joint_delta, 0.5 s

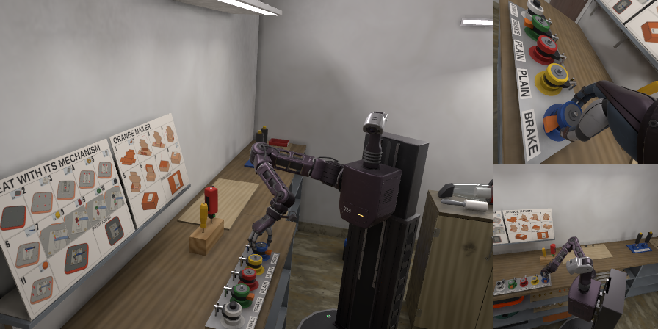R joints 110 52 -125 134 47 -74 106, 443 -175 66, 0 0 -100, 97 -25 0, 44, tips 13 10 105, 21 67 105, 5 67 106, -8 35 47, -18 35 43. Torso joints 557. Base. Camera 1326 761 817, -61 -72 -32, -77 64 4

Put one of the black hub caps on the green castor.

R499500500500499500501512t500494500i500506500m500506500r500498507l500499505 B500500500
